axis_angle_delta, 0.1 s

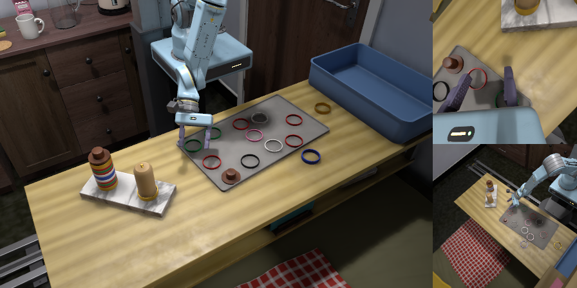R 530 -279 70, 59 -48 -65, -63 -78 0, 62. Base. Camera 1246 -584 775, -64 37 -68, 51 86 -2

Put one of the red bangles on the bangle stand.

position: -0.3 3.8 -0.2; rotation: 0.00 0.00 -1.00 2.0
base: 0.0 0.0 0.0
